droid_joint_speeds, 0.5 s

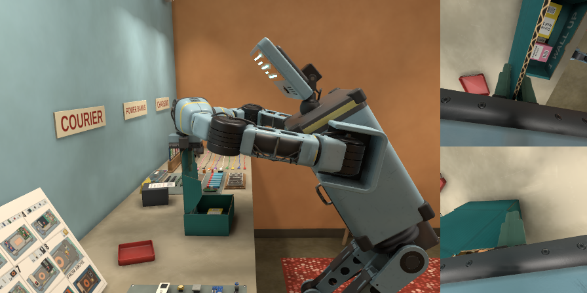R joints 135 38 -105 84 122 -69 38, 587 -157 155, 0 43 -90, 1 -90 -43, 0. L joints 132 15 -85 76 99 -101 -27, 560 58 220, 0 0 -100, -100 0 0, 11. Torso joints 363. Base. Camera 299 1273 494, 11 -98 -16, -99 -11 -4

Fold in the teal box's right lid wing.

[-0.01, -0.06, 0.01, 0.00, -0.02, 0.04, 0.09, 1.00, -0.03, 0.00, -0.01, 0.01, -0.02, 0.02, 0.01, 0.91, 0.000, 0.000, 0.000, 0.000]
